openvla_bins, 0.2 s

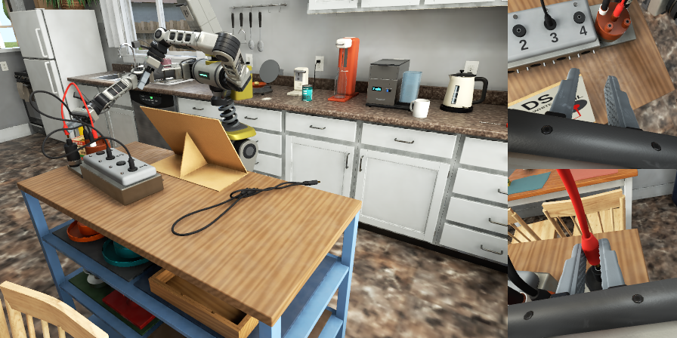R -776 -165 1375, -41 69 -60, -89 -16 43, 17. L -455 -337 1327, -50 85 17, -35 -37 86, 31. Base. Camera 1471, -3 -91 -41

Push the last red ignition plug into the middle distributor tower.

128 133 130 128 128 128 0 128 128 128 128 128 128 71 128 128 128
